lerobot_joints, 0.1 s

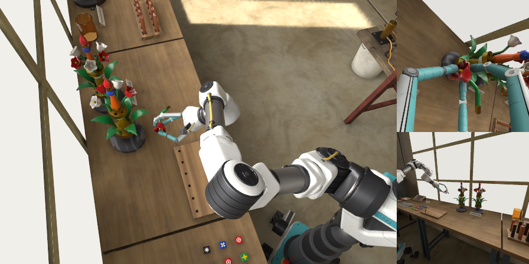R joints 127 19 81 126 -61 -67 -45, 149 -749 292, 32 -70 -64, -59 -68 44, 26, tips 0 -17 199, 16 10 199, -19 11 199. Torso joints 402. Base. Camera 535 -295 1289, -40 -29 -87, -60 80 1
{"j1.pos": 127.0, "j2.pos": 19.0, "j3.pos": 81.1, "j4.pos": 126.2, "j5.pos": -61.1, "j6.pos": -66.6, "j7.pos": -45.4, "grip.pos": 15, "thumb_x.pos": 0.0, "thumb_y.pos": -17.2, "thumb_z.pos": 198.7, "index_x.pos": 16.3, "index_y.pos": 10.4, "index_z.pos": 198.8, "middle_x.pos": -18.6, "middle_y.pos": 10.6, "middle_z.pos": 199.2, "t1.pos": 401.9, "forward.pos": 0.0, "left.pos": 0.0, "turn_left.pos": 0.0}

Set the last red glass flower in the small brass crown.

{"j1.pos": 126.7, "j2.pos": 15.9, "j3.pos": 86.4, "j4.pos": 126.8, "j5.pos": -43.9, "j6.pos": -57.2, "j7.pos": -35.9, "grip.pos": 6, "thumb_x.pos": 0.0, "thumb_y.pos": -5.6, "thumb_z.pos": 194.9, "index_x.pos": -0.4, "index_y.pos": 1.8, "index_z.pos": 192.8, "middle_x.pos": -0.8, "middle_y.pos": 0.1, "middle_z.pos": 192.5, "t1.pos": 401.9, "forward.pos": -0.1, "left.pos": 0.1, "turn_left.pos": 0.0}
